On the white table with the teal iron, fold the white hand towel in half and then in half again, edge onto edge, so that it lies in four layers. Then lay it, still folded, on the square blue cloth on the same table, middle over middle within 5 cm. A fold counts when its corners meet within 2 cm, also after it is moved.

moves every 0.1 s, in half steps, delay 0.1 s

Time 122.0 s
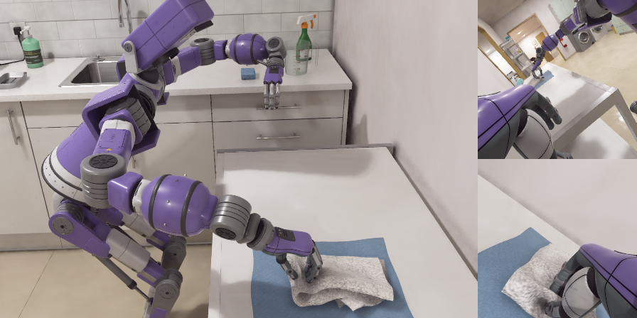C526 R529668454523597505597477508012t515530625i521558625m503557626r488556621e426619472 L522648655497597474512526596045t515483624i521423625m504423625r488423621e462613713

Rt500508499i500495500m501493499r500495500
Rt500504498i500492499m501498498r500495500
Rt500504498i500492499r500495500
Ri500492499r500495500
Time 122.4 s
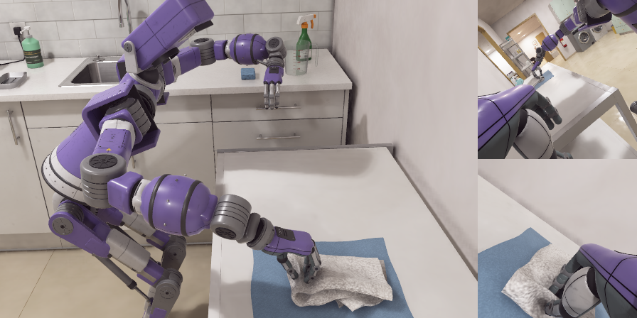C526 R529668454523597506597477508010t515530625i521554627m504555626r488551622e426619472 L522648655497597474512526596045t515483624i521423625m504423625r488423621e462613713

Rt500509498i500495498m500498499
Rt501517496i499492497m500496499
R500496500t502524493i499488495m500494498
R504480500t502525491i498486494
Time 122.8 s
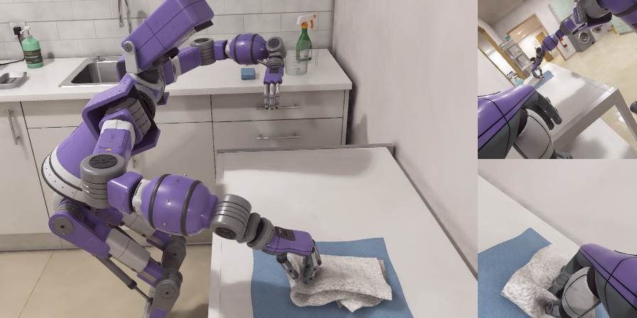C526 R529668454523597505597477508006t516532625i521554626m504553625r487549623e426619472 L522648655497597474512526596045t515483624i521423625m504423625r488423621e462613713

R509466501m500494497
R513456499i498486494
R513454501t502522492
R516452502
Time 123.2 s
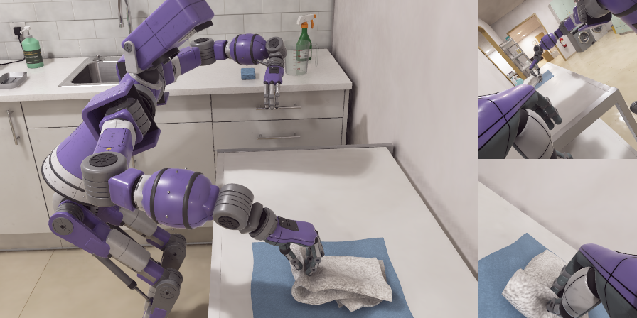C526 R531660454523597506597477508004t515534624i520554626m504553625r487549623e428618472 L522648655497597474512526596045t515483624i521423625m504423625r488423621e462613713

R516452502
R520446502498498501500
R526440506497496503500
R534436508497496503500
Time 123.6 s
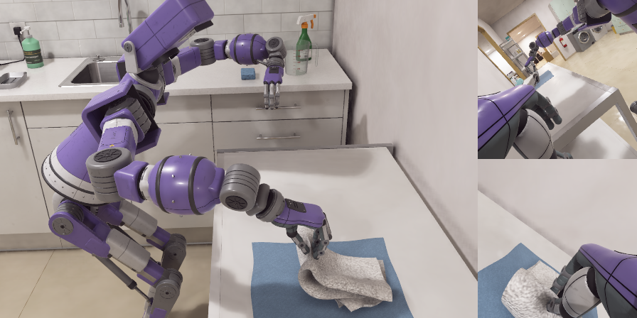C526 R535649454522598505597478510004t515534625i520554626m504553625r487549623e433615473 L522648655497597474512526596045t515483624i521423625m504423625r488423621e462613713

R536434509498496505500
R538432508498496505500
R537432511496498506500
R538432512496498506500
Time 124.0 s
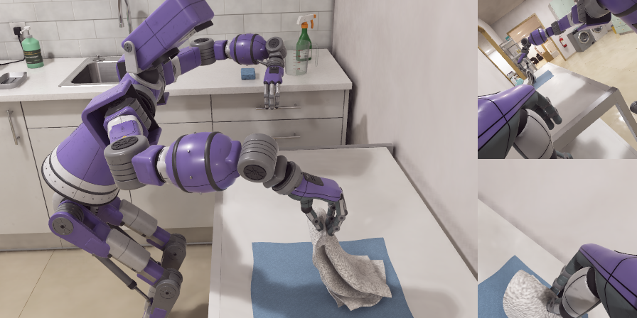C526 R542635456518598504598482512004t515534625i520554626m504553625r487549623e444609475 L522648655497597474512526596045t515483624i521423625m504423625r488423621e462613713

R536436518498496505500
R534440529498494505500e555456527
R531448548496488506500
R520460574495478504500
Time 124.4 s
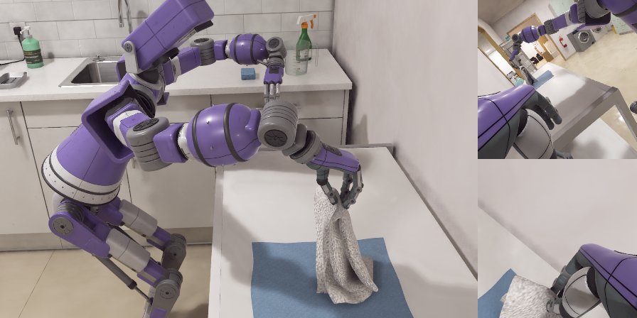C526 R549623462514599503597486518004t515534625i520553626m504553625r487549623e455601481 L522648655497597474512526596045t515483624i521423625m504423625r488423621e462613713

R510474596495468504500
R504486607497466503500
R500494615498466505500
R498498616498466505500
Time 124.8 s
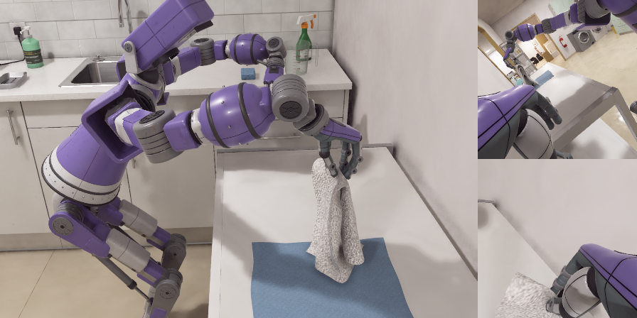C526 R550619483510599503591490540004t516534625i520553626m504552624r487548622e457599482 L522648655497597474512526596045t515483624i521423625m504423625r488423621e462613713

R500496615500466504500
R500496613500466504500
R499496611500468504500
R498496614498466505500e526484522
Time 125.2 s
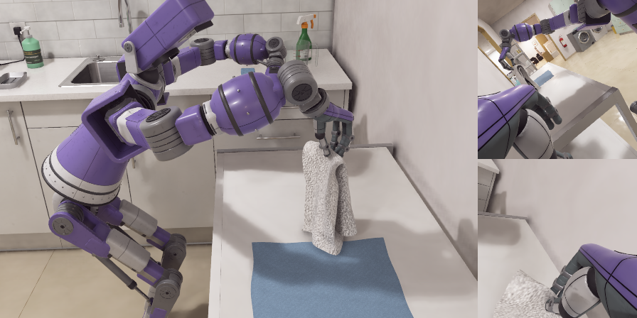C526 R550619507506600503579493560004t517534625i520553626m504552624r487548622e461599485 L522648655497597474512526596045t515483624i521423625m504423625r488423621e462613713

R498496614498466505500
R497496616498466505500
R496498614499468503500
R495498606499472503500e535490531
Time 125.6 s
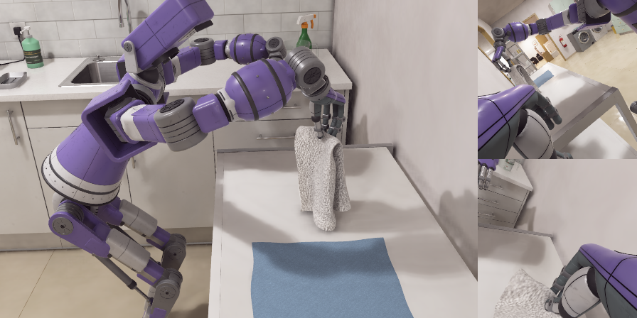C526 R549618531502600502563497577003t518534625i520553626m504552624r488548622e469596491 L522648655496597474512526596045t515483624i521423625m504423625r488423621e462613713

R494498604500472500500e533488532
R493498603500472500500t499522492e534488535
R492500605500472500500e536488539
R492500605498474501500e538488545
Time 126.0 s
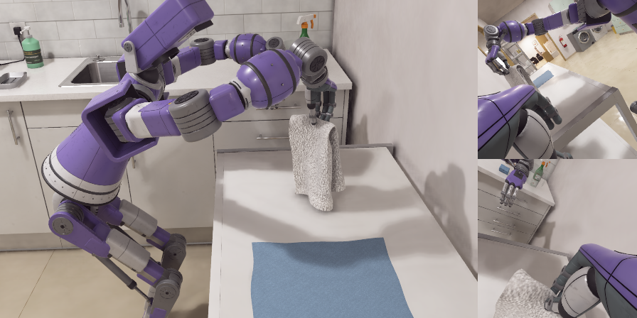C526 R548618552502600502547498588003t519535625i520554626m504552624r488547622e476593498 L522648655497597474512526596045t515483624i521423625m504423625r488423621e462613713

R492500605498474501500e538490549
R492500605500474500500i500485494e540490555
R493500603500472500500e540492559
R492498605500472500500e540492565
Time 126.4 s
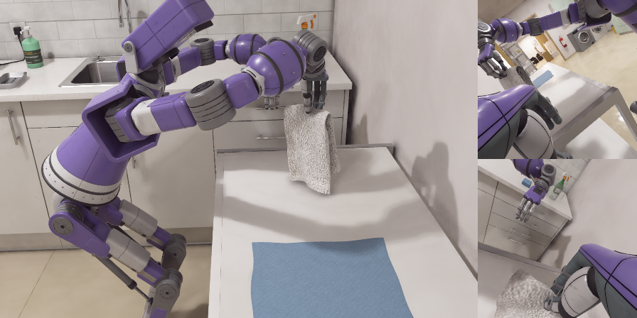C526 R546618574501600501529499596003t519535625i520554626m504552624r488547622e484591509 L522648655497597474512526596045t515483624i521423625m504423625r488423621e462613713

R491498603500474500500t498522492e540496570
R490500606498474501500e537496578
R492500599498474501500e531496578
R492500594500476500500e526494578
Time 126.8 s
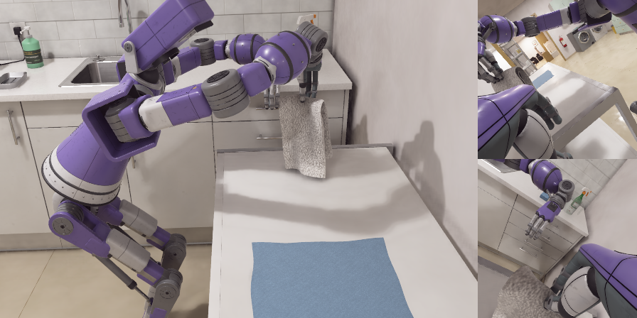C526 R544618595500600500511500599002t520535625i520554626m504552624r488547622e491590525 L522648655497597474512526596045t515483624i521423625m504423625r488423621e462613713

R494500583500478500500
R495502556500486500500
R498500531500492500500
R499498513
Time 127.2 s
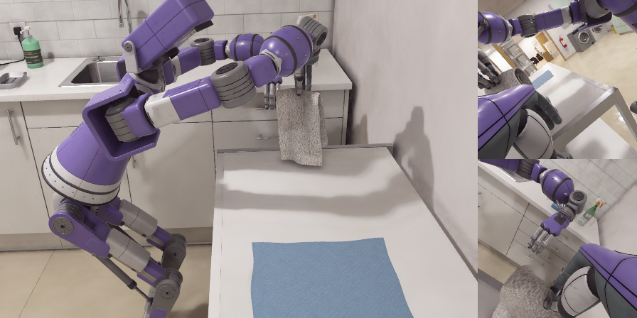C526 R543618608500600500499500600002t521535625i520554626m504551624r488547622e495590536 L522648655497597474512526596045t515483624i521423625m504423625r488423621e462613713

hold
hold
hold
hold
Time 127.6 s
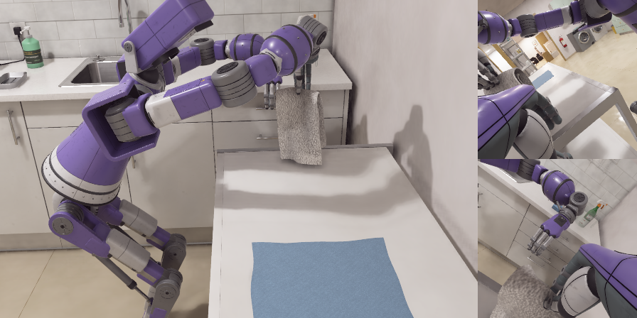C526 R543618608500600500499500600002t521535625i520554626m504551624r488547622e495590537 L522648655497597474512526596045t515483624i521423625m504423625r488423621e462613713

hold
R500500500500498500500
Rm501495498
hold
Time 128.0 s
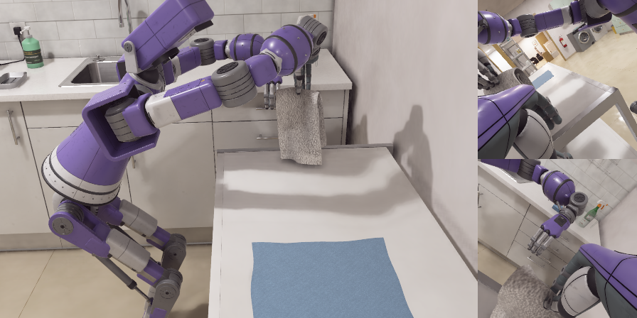C526 R543618608500600500498500600002t521535625i520554626m504551624r488547622e495590537 L522648655497597474512526596045t515483624i521423625m504423625r488423621e462613713

hold
hold
hold
hold
